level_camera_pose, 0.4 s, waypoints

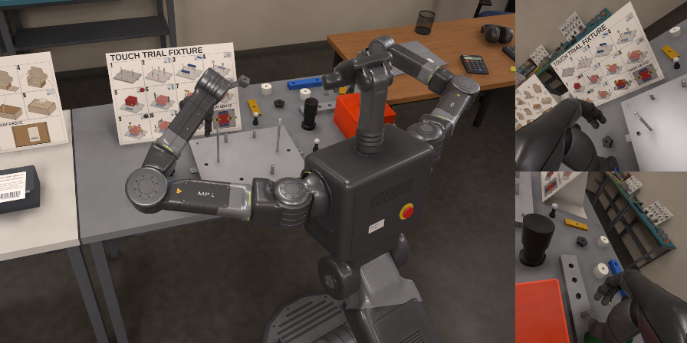R 348 1002 1583, 0 100 0, -88 0 47, 29, tips 16 25 124, 24 69 125, 6 69 125, -10 40 66, -22 39 59. L -129 872 1163, 0 100 0, 53 0 -85, 53, tips 14 -13 125, 24 -81 126, 6 -80 125, -10 -40 66, -21 -39 60. Base. Camera 1084, 2 67 74, 100 -4 0
R587751646500600500412500547029t500500500i500500500m500500500r500500500l500500500 L468718541500600500553500415053t500500500i500500500m500500500r500500500l500500500 B500500500

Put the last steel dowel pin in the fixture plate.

R587756645500600500412500547022t499503500i499496500m500496500r500500499l501500500 Lt500499500l501500499
